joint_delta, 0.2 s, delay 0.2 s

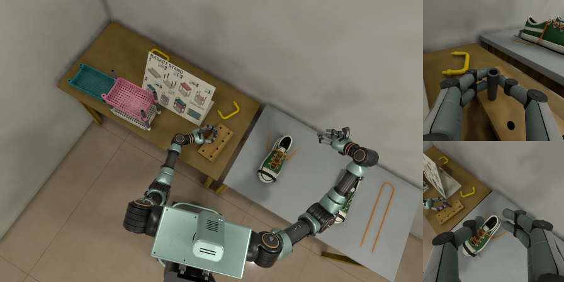R joints 48 48 79 71 -98 64, 625 -450 443, 54 40 -74, 51 -86 -10, 30, tips 0 -24 145, 12 23 147, -12 23 147. L joints 17 -2 60 75 -53 -3, 619 34 80, 53 -79 -31, -83 -56 0, 13, tips 0 14 144, 12 -15 146, -12 -16 146. Torso joints 722. Base. Camera 95 75 1607, 29 -2 -96, 24 -97 9

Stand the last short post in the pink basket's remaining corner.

R499501501501500500501t500500501i500500500m500500500 L485499558468488552487t500472483i500523489m500523489 B500500500
